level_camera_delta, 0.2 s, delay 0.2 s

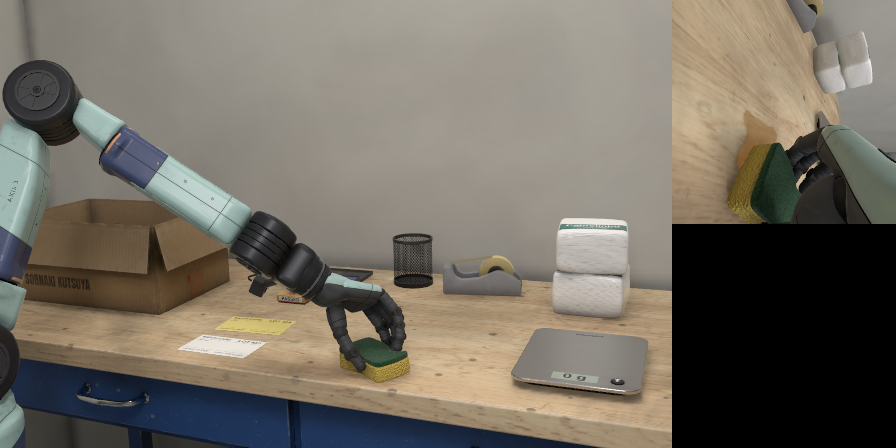R 42 416 1094, 38 86 -34, 76 -7 65, 46, tips 14 14 125, 21 76 126, 4 73 125, -13 69 122, -28 69 109. Camera 1338, -1 19 98, 100 4 0

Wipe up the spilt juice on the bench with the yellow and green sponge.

R455502543500500501485t501506500i500497500m500498500r500498499l500500500
